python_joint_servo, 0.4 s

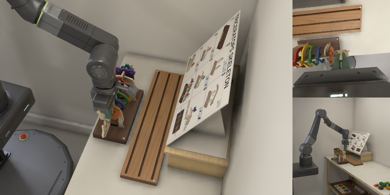R joints -10 33 86 0 60 6, 550 17 181, 1 0 -100, 7 -100 0, 6. Torso joints 419. Camera 880 -601 1072, -20 62 -76, 95 32 0
arm.servo_j([-0.169, 0.583, 1.505, -0.004, 1.045, 0.104])
arm.gripper.move(0.006)
torso.move(0.419)

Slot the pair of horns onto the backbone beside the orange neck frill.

arm.servo_j([-0.139, 0.601, 1.506, 0.054, 1.024, 0.044])
arm.gripper.move(0.000)
